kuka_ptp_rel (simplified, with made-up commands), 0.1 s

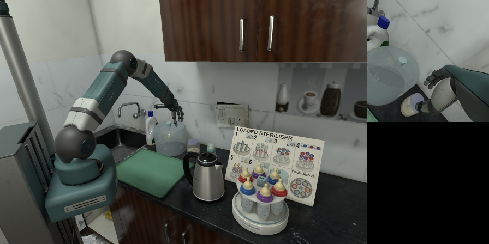R joints -42 48 85 5 -2, 566 473 259, 8 5 -100, 73 68 9, 45, tips 15 17 125, 24 77 125, 7 77 126. Torso joints 805. Base. Camera 164 -662 752, 33 86 -38, 92 -38 -7

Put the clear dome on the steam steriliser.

PTP_REL {A1 -1.49, A2 2.42, A3 -4.62, A4 2.39, A5 -0.20}
GRIP(45.4)
